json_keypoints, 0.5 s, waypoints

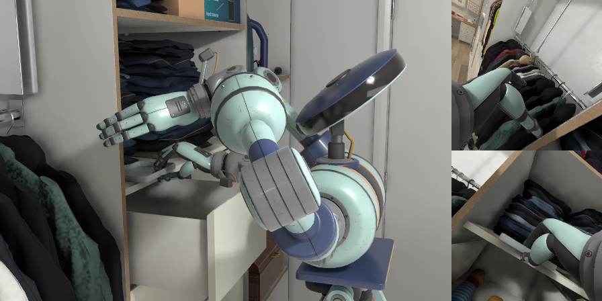R 449 106 9, 82 6 -56, 56 2 83, 3, tips 15 37 124, 21 53 125, 4 56 126, -13 53 121. L 386 345 161, 89 -18 -41, -19 -98 1, 96, tips 15 12 123, 21 -106 124, 4 -106 125, -13 -107 122. Camera -152 1202 291, 36 -92 -18, -93 -36 -1
{"right": {"points": [350.0, 99.0, 76.4, 442.5, 105.7, -0.6, 455.3, 106.1, 18.2], "thumb": [14.6, 36.7, 124.3], "index": [21.2, 52.8, 124.8], "middle": [4.4, 56.1, 125.9], "ring": [-12.9, 53.0, 121.1]}, "left": {"points": [278.9, 366.4, 210.6, 374.9, 287.7, 162.0, 397.3, 401.5, 160.3], "thumb": [15.0, 12.0, 123.1], "index": [21.1, -105.6, 124.2], "middle": [3.9, -106.2, 125.3], "ring": [-12.6, -106.9, 121.5]}}

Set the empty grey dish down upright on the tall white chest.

{"right": {"points": [350.9, 100.3, 75.2, 444.0, 107.0, -0.9, 455.3, 107.4, 15.6], "thumb": [15.6, 54.6, 117.3], "index": [20.2, 39.8, 118.8], "middle": [4.4, 55.1, 125.9], "ring": [-11.9, 49.0, 119.1]}, "left": {"points": [278.8, 366.7, 210.4, 374.8, 287.9, 161.9, 397.2, 401.7, 160.2]}}
